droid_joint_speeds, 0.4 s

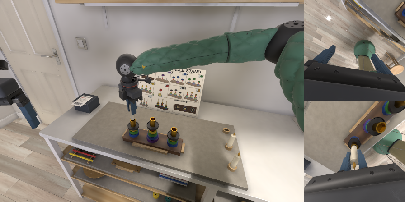R joints 107 22 -104 108 -77 78 -46, 670 71 194, 0 0 -100, -78 -62 0, 19. L joints 124 81 -98 140 -67 102 -119, 447 364 326, 0 0 -100, 0 -100 0, 110. Torso joints 607. Camera 150 1 586, 83 -3 -55, -4 -100 0

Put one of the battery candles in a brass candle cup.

[-0.02, 0.00, -0.01, 0.00, -0.02, -0.01, 0.00, 1.00, 0.00, 0.00, 0.00, 0.00, 0.00, 0.00, 0.00, 0.00, 0.000]
